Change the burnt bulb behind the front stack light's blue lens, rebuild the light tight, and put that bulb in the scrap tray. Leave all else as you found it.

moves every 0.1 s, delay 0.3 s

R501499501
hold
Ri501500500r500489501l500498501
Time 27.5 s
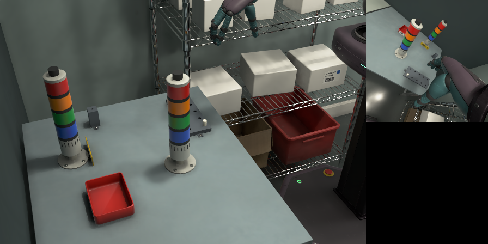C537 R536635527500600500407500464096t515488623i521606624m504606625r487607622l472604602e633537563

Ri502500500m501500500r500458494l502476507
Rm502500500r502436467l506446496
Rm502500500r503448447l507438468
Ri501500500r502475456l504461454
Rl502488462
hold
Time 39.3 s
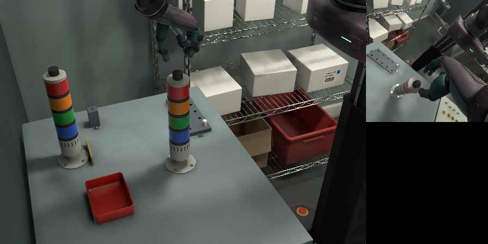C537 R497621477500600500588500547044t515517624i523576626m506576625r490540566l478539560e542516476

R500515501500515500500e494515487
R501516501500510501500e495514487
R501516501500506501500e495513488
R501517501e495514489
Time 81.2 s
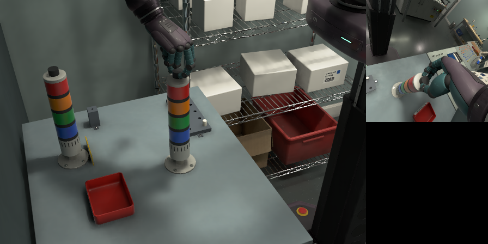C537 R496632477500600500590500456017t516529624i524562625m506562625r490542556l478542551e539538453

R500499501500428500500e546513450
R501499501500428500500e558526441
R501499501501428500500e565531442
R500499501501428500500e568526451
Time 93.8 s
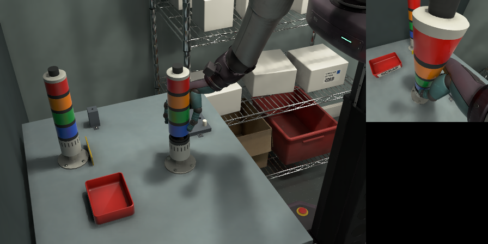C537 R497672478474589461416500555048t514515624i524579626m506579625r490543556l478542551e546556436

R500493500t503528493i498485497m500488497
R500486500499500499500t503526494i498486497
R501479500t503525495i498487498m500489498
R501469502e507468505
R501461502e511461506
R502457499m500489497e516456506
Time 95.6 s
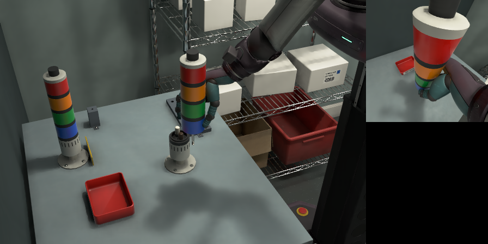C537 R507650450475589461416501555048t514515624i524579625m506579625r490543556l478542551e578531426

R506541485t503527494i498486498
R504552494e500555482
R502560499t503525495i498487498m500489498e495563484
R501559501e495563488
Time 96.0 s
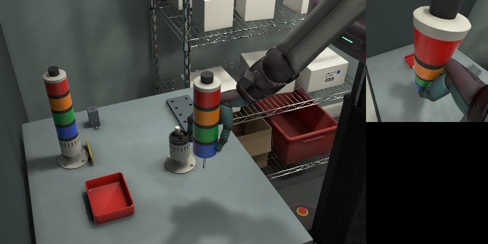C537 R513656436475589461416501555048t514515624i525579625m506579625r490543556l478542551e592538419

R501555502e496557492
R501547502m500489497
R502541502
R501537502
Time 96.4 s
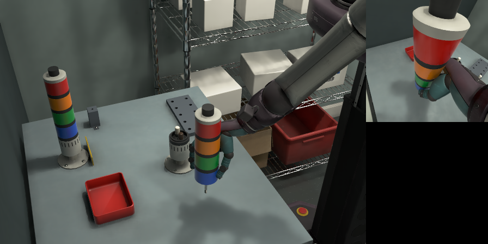C537 R514675434475589461416501555048t514515624i524579625m506579625r490543556l478542551e592558413

R501535502
R501530502t503527494i498486498
R501524501e503527502
R501517501t504527494i498485498m500488497e505519501
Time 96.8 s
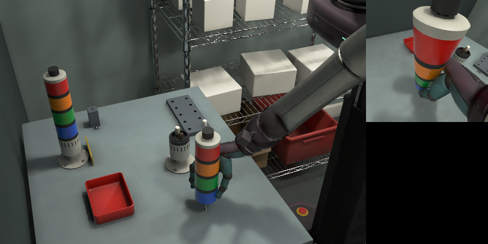C537 R514690434475589461416501555048t514515624i524579625m506579625r490543556l478542551e591573412

R501512501t504528493i498485497e505515501
R501507501
hold
hold
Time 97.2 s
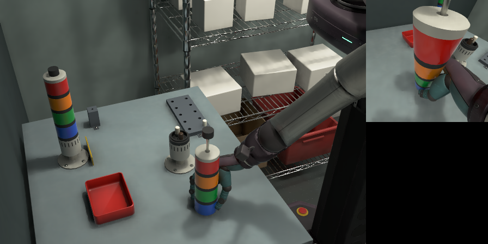C537 R514700434475589461416501555048t515515624i524579626m506579625r490543556l478542551e591582413

hold
R500500501t502525495i498486498
Rt501511498i499494499m500495499
Rt500499500i500501500m500501500
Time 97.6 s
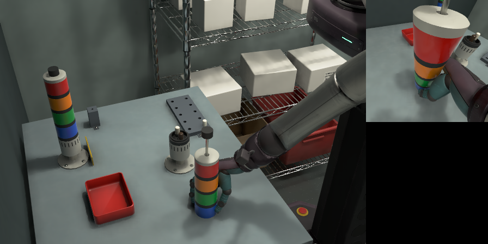C537 R514702434475589461416501555048t516516624i524579625m506579625r490543556l478542551e592585413

Rt500498500i500503500m500503500
Rt500496500i500505500m500505500
R501499501t500488500i500513500m500513500r500499502l500499501
Rt500488500i500510500m500510500r500498506l500500503
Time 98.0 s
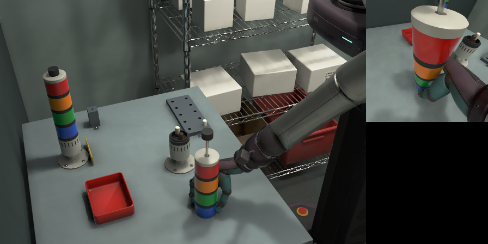C537 R514702434475589461416501555050t515514624i524580625m506579625r490543556l478542551e592585413

Rt500493500i499505500m500506500r500499505l500499504
Rr500499503l501498506
Rt500501500m500499500r500500502
Rr500500502l501499502
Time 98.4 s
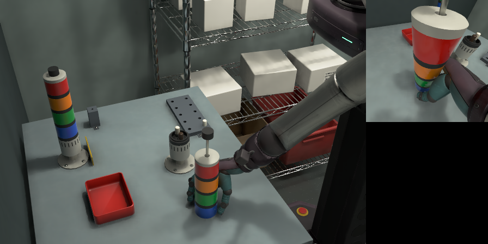C537 R514702434475589461416501555071t515504624i524591626m506590625r490542558l478541552e592585413

R502498504r500500502l500500502
R504496507r500500502
R509492515r500500502
R514487522r500500502l501500501
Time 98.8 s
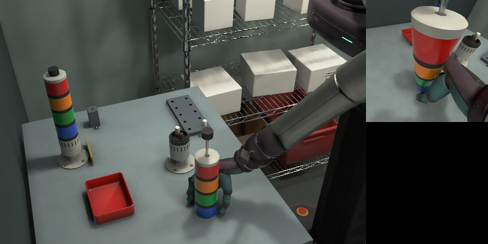C537 R514702434475589461416501555073t515503624i524591625m506591625r490541562l478539558e592585413

R519484528499500501500
R520483531r500499501
R518485527e501493499
R513488520
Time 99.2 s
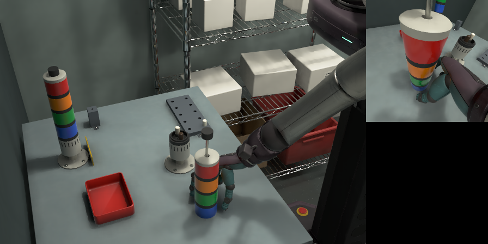C537 R516700438475589461417501555072t515503624i524591625m506590625r490541565l478539559e591583413

R509493512
hold
hold
hold
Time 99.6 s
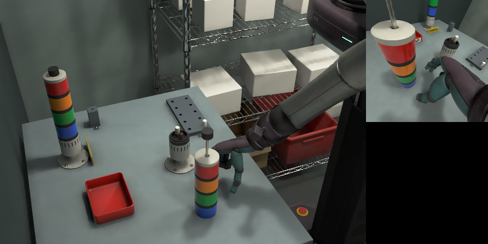C537 R522695446474588460416501555072t515503624i523591625m506590625r490540566l479539560e591580413

R499495503501498500500t500503500i500498500m500498500
R497490505502496500500t500512500i500488500m500488500
R493480509505493499500t500512500m500488500
R489471512507490499500t500511500i500489500m500488500
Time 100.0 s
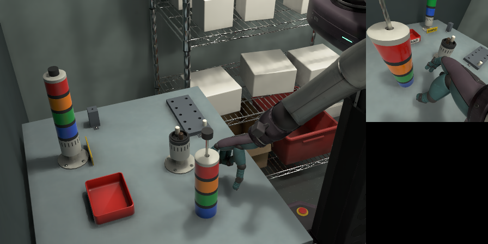C537 R523694448474588460416501555072t515503624i523591625m506590625r490540566l479539560e591580413

R485461514509486498500t500510500i500488500m500488500
R483456517511483498500t500509500i500488500m500488500e482463504
R481454518512482497500t500509500i500487500m500488500e480463508
R481457519513481497500t500510500i500494500m500495500
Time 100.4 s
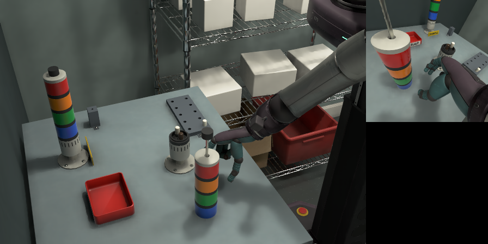C537 R521689450478590463413499549049t515514624i523579626m506578625r490540566l479539560e588575413

R481464520512481497500t500500499i500499500
R481473520512481498500t501510497i499494498m500494498r500500499l500500499
R481483521512481498500t500503500i500498500m500498500r500500501l500499500
R480490520512481498500t501513497i499493498m500494497r500500499l500500499
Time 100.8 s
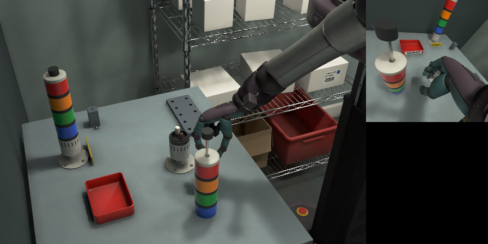C537 R515675455487595472405496530025t515525625i524565626m506565625r490540566l479539560e581563415

R480494520512481498500t502524492i499488496m499490495r500500497l500500498e479505508
R481496521512482498500t499498501i501502501m500502501r500500501l501500500e481507507
R483498520511483498500t500501500i500500501m500499501r500501500l501500500e482509507
R484500517509485498500t499486505i501508503m500508504r500500502l500500502e484510506
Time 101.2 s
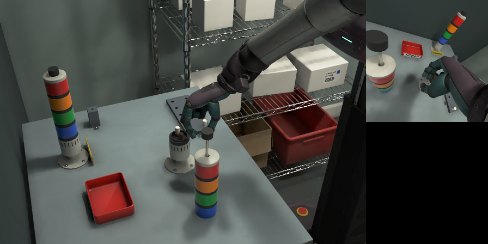C537 R509668462495598484400496508014t516532623i523562625m506562625r490540566l479539559e573558418

R485506517507489499500m500504501l500500501
R485511516505492499500t499493502i501504500
R488515514
R491514511
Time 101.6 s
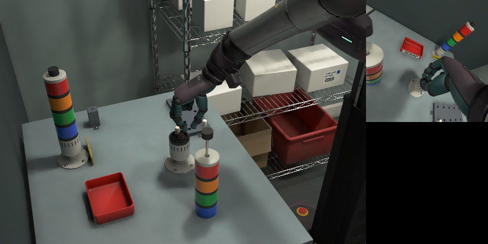C537 R503667468499600496401499487007t516537622i523560625m506559624r490540565l479539559e567561421

R496509507
R499504504
hold
hold
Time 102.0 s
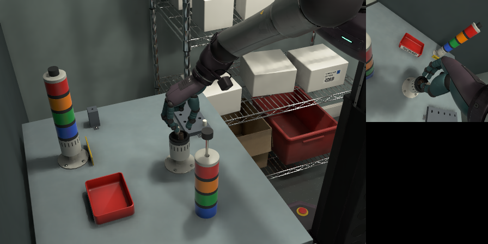C537 R498671473500600500402500480018t515531624i524563625m506564625r490540566l479539560e562566423

R500504501
R500509501
R500514501499501500500e500515499
R501515502e499516500
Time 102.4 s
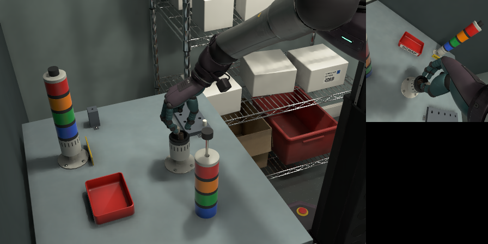C537 R498672474500600500402500480018t515531624i524564625m506564625r490540566l479539560e561568423

R501514501
R501512501
R500507501
hold
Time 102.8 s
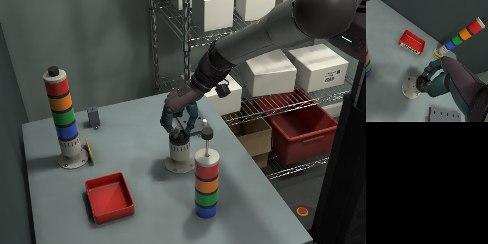C537 R498677474500600500402500481018t515531624i524564625m506564625r490540566l479539560e560571423

hold
Rt500505500i500496500m500496500
hold
Ri499501500m500495500
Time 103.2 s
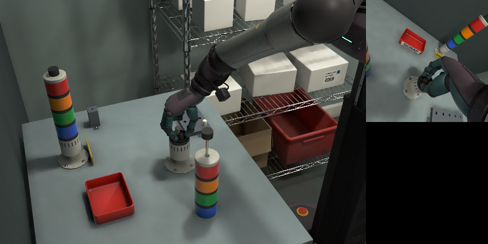C537 R498679473500600500402500481018t515530624i524564625m506564625r490540566l479539560e560573424

Rt500506500m500495500
Rt501507500m500495500
Rm500495500
Rt500509499m501500500
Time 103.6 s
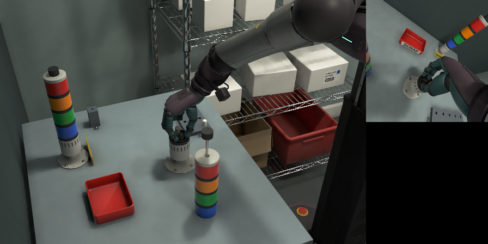C537 R498679473500600500402500481014t514532625i524563625m506559625r490540566l479539560e560573424

Rt500509499m500501500
Rt501513496i500496499m500495498r500500499l500500499
Rt501516494i500494498m499491496r500500497l501500497
R499504501500500501500t501516494
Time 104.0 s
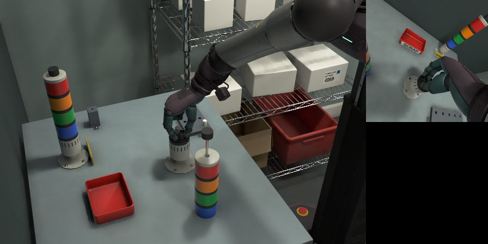C537 R498678474500600500402500481010t515535626i523564625m507556626r490540566l479539560e560573424

R499506501t501517494i499495499m499492496r500500497
R499508500i499494499m500495498r500500497l500500498
R499508500503500499500t501517494i499493499m500497500
R498508499505500496500t501518493i499494498m500496498r500501498l500501498
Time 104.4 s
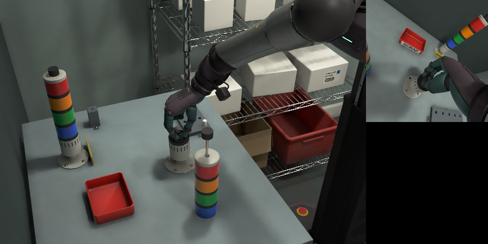C537 R498679474500600500402500481001t516539624i524561624m506551623r490540563l479539557e560573424

R498507498508500494500t501519493m499495498r500501498
R497507498510500493500t501520492i498493498m499495497l500501498
R498507498510500493500t502521491m500495497r500501498
R498506499509500494500
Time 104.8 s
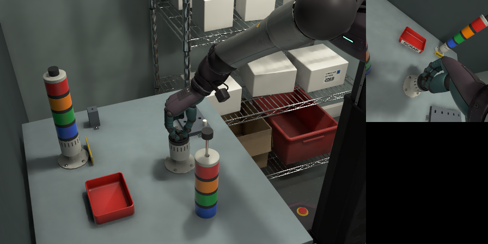C537 R498679474502600503402503482000t516540624i524561625m506550623r490540561l479540555e560572424

R499506500507499496500t503524490i499493498m500495497r500501498l500501498
R500506501503499498500
R502506503496500502500t503526489i499492498m499494497r500501498e503516497
R503504504490500507500
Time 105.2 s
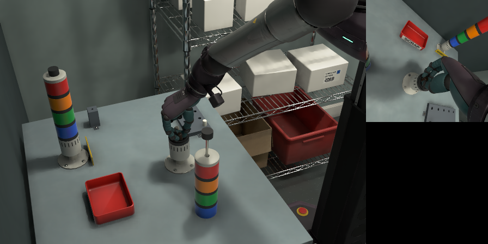C537 R497678473509599513402511483000t515539625i523559624m506548623r490541559l478540553e560567424

R503503505488500508500
R502501504490500508500
hold
R500501502497500503500i498489496r499501499l500501499
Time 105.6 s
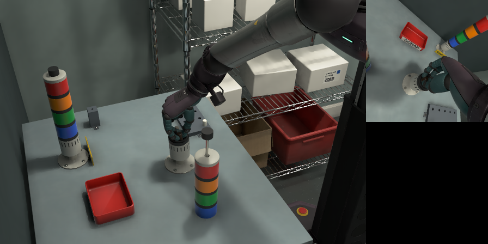C537 R498679473505600507402506482000t514540624i524560624m505547622r490542557l478541552e561568423

hold
hold
hold
Rt503518493i498491497m500496498
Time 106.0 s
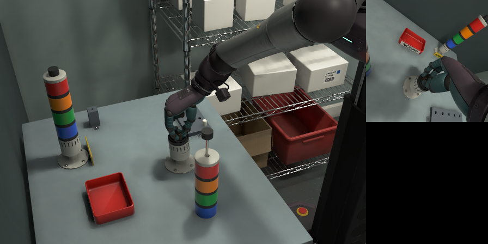C537 R498678474500600500402500482000t514541624i524561625m505547622r490543556l478542551e561573423

R500501501t501506498i499497499m500499499
Rt500499500i500501500m500501500
Rt500497500i500503500m500503500
Rt500495500i500505500m500505500
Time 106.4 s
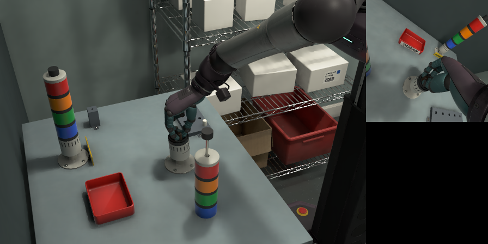C537 R498678474499600500402499482000t514541624i524561625m505547622r489543556l478542551e561574423

Rt500490500i500509500m500512502r500498504l501498503
Rt501490500i500505501m501512503r500499504l501497505
Rt501490500i499499501m501510503r500498507l500499503
Rt502492500i499494500r500500504l501498503
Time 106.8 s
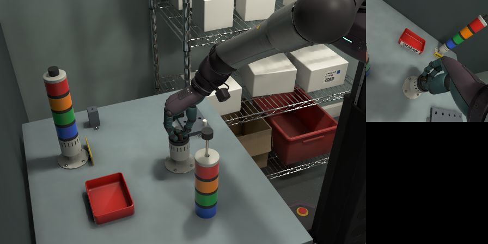C537 R497679474499600500402499482005t514537624i524564625m505551622r489543556l478542551e561574423

Rr500500504l501499504
R501499501m500503501r500500502
R501498501t500504499i500498499m500499499r500499503
R500497501t501516496i499494498m500494497r500500499l500501499
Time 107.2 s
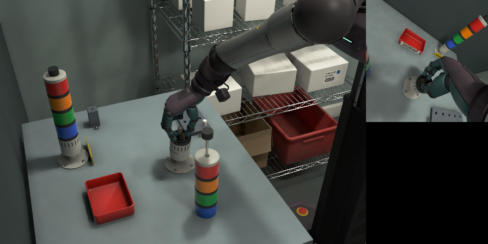C537 R497679474499600500402499482018t515529623i524565626m506561625r490541562l478539556e561574423

Rt502525493i499491497m500490495r500500497l501501498
Rt499499502i500502501m500503501r500500501l500500501
R501499502t499496501i500500501m500501501r500499502
Rt500503499i499496499m500497500r500500499l500500499
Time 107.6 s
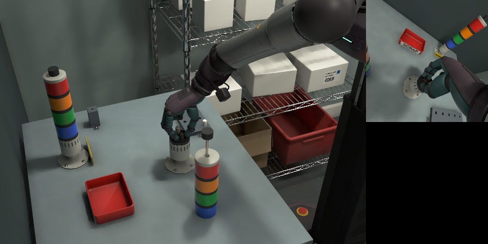C537 R498678473499600500402499482009t516535622i523560624m506559623r490541564l479539558e561573423

Rt499496501i500502500m500503501r500500501l500500501
Ri501504501
Rt499493502
Rt500498501m500500501
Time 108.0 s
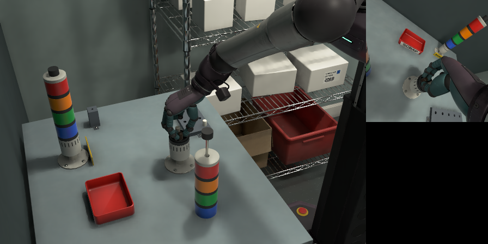C537 R498678474499600500402499482007t516536622i523559624m506558624r490540564l478539558e561573423

R500499501t500504500i500495500m500496500
R499499500m500495500
R499498500t500505500i500494500m500495500
Rt500504500i500494500m500495500
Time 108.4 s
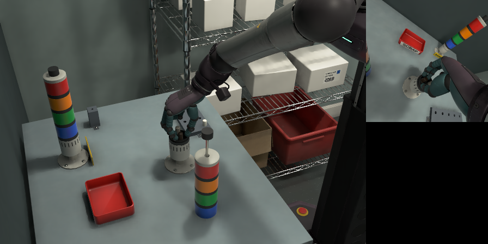C537 R498678474499600500402499482018t515530624i524564626m506563625r490540566l478539559e561573423

Rt500504500i500495500m500495500
R500498501t500499500i500499500m500495500
R500498501t501503499i499497499m500499499
R500497501t501508497i499496498m500498498r500500499l501501499
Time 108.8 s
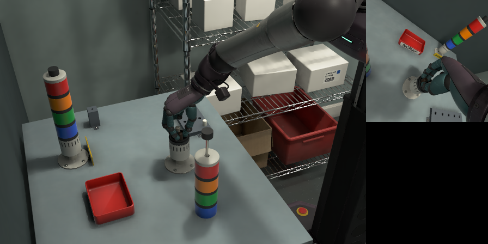C537 R497678473499600500402499482006t515535625i524557626m506557626r490540566l478539559e561573423

Rt501513496i499495498m500498498r500500497l501501497
Rt501510497
Rt501508498r500500497
Rm500496498r500500497l500500498
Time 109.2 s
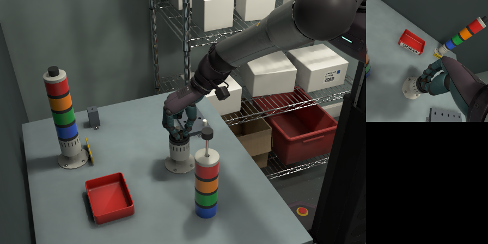C537 R497677473499600500402499482005t515535624i524556626m506555625r490540565l479539559e561572423

Rl501500498
Rt502509497r500500497l500501498
R501498501r500501497l500501498
R501496501i498495498l500500498
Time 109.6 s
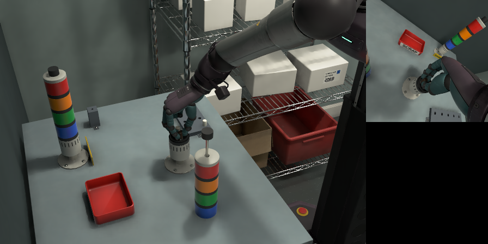C537 R497677473499600500402499482004t514536624i524556626m507555625r490540561l479540556e561572423

R501493501i498494498r500501497l500501498
R501489502t501509497l500501498
R500484502t501510497r500501498e501487500
R499477501r500501499e502480500
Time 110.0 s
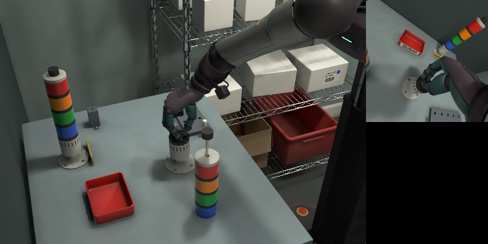C537 R497676473499600500402499482004t515536624i524556626m507555625r490541558l478540553e561571423

R496474498500499499500m499496498l500500499e503477500
R489479492500498499500r500501499
R479488485500497500500t502511497
R466498476499496500500
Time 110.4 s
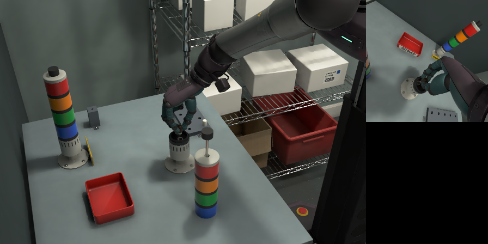C537 R497671473499600500402499482004t515536624i524556626m507555625r490542556l478542551e561567423

R457505470500495500500i499493498e488499508
R451510466500494500500e484506510
R450515464500494500500e482512511
R450521464500494501500e479517513
